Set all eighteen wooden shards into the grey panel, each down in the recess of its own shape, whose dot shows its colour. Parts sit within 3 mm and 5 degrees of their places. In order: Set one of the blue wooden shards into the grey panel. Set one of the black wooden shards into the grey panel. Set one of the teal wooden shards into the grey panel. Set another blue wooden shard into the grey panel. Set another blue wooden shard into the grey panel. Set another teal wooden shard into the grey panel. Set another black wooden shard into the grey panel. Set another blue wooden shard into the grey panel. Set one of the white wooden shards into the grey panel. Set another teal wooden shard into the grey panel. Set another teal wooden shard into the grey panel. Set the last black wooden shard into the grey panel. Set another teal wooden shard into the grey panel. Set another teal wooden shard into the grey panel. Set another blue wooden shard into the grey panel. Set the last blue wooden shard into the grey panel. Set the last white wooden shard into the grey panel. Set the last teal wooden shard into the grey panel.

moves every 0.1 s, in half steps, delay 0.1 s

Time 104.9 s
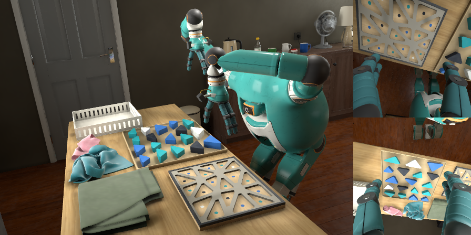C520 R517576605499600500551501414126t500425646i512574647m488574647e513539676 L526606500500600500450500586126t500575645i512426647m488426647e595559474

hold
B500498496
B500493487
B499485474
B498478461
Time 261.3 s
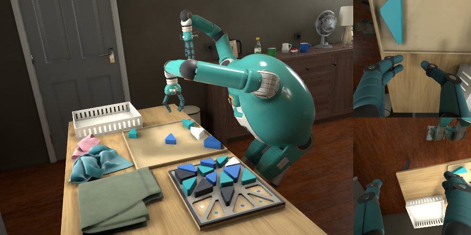C520 R512576723500600500516500401126t500425646i512574647m488574647e567553759 L485636651500600500403500475037t500528645i512474647m488474647e508570579

B489520501
B485526501
B482529500
L502500500 B482530500
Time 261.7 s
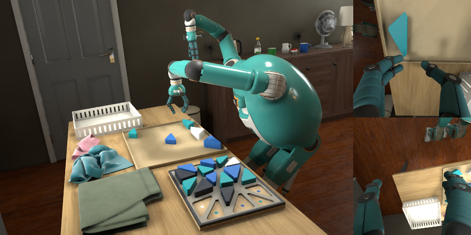C520 R519576715500600500516500401126t500425646i512574647m488574647e572553753 L492636643500600500403500474037t500528645i512474647m488474647e514570573

B483528501
B486524501
B490518500
B494510500
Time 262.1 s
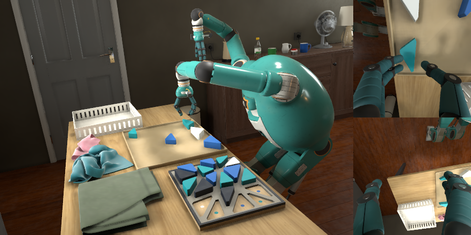C520 R528575703500600500516501401126t500425646i512574647m488574647e582553740 L502636631500600500403500474037t500528645i512474647m488474647e524570560

hold
hold
hold
hold
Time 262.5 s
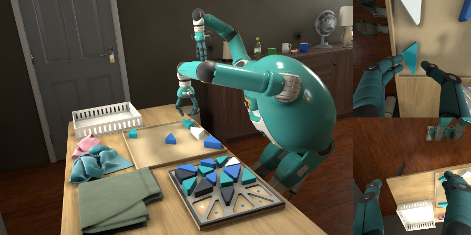C520 R529576703500600500516500401126t500425646i512574647m488574647e583553739 L502636631500600500403500474037t500528645i512474647m488474647e525570559

hold
hold
hold
L504512501t500507500i500493500m500493500
L508524500
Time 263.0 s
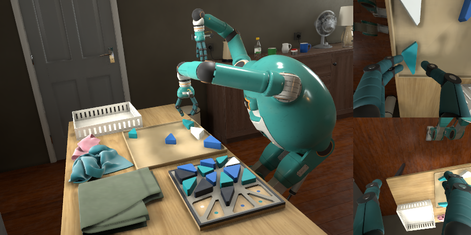C520 R529576703500600500516500401126t500425646i512574647m488574647e582553739 L502637631500600500403500474037t500528645i512474647m488474647e525571559

L508540500
L509548502498502500500t500502500
L506544501
L502532500500500500500
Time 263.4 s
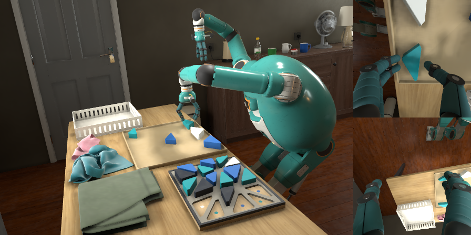C520 R529576703500600500516500401126t500425646i512574647m488574647e582553739 L504644631500600500403500475049t500534645i512467647m488467647e524574560

L500524500
L500518500
L500510500
L500504500
